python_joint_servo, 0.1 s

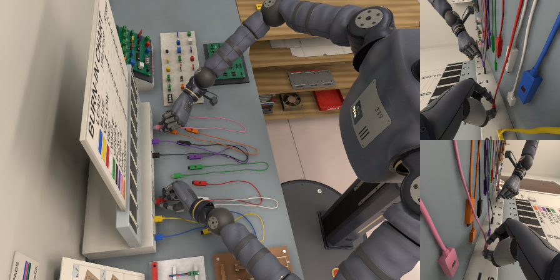R joints 60 50 -95 80 20 15 -16, 643 -199 43, 84 13 -52, -8 99 11, 4, tips 14 34 125, 15 60 126, 7 45 64, -10 43 57, -22 42 52. L joints 41 35 -70 90 4 -16 -14, 628 73 42, 85 2 -53, -8 99 -10, 2, tips 13 -36 124, 20 -59 126, 6 -45 63, -11 -43 56, -22 -42 51. Torso joints 721. Base. Camera 512 449 992, -3 -53 -85, -100 2 2
right.servo_j([1.047, 0.871, -1.651, 1.392, 0.345, 0.267, -0.281])
right.gripper.move(0.004)
right.move_thumb(0.014, 0.034, 0.125)
right.move_index(0.015, 0.060, 0.126)
right.move_middle(0.007, 0.045, 0.064)
right.move_ring(-0.010, 0.043, 0.057)
right.move_little(-0.022, 0.042, 0.052)
left.servo_j([0.724, 0.618, -1.225, 1.571, 0.072, -0.282, -0.246])
left.gripper.move(0.002)
left.move_thumb(0.013, -0.036, 0.124)
left.move_index(0.020, -0.059, 0.126)
left.move_middle(0.006, -0.045, 0.063)
left.move_ring(-0.011, -0.043, 0.056)
left.move_little(-0.022, -0.042, 0.051)
torso.move(0.721)
base.move(0.000, 0.000, 0.000)

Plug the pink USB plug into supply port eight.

right.servo_j([1.049, 0.868, -1.654, 1.386, 0.345, 0.270, -0.279])
right.gripper.move(0.000)
right.move_thumb(0.016, 0.042, 0.122)
right.move_index(0.017, 0.050, 0.124)
right.move_middle(0.006, 0.045, 0.064)
right.move_little(-0.021, 0.042, 0.051)
left.servo_j([0.735, 0.612, -1.235, 1.554, 0.079, -0.275, -0.249])
left.gripper.move(0.000)
left.move_thumb(0.017, -0.059, 0.114)
left.move_index(0.020, -0.035, 0.116)
left.move_little(-0.022, -0.042, 0.050)
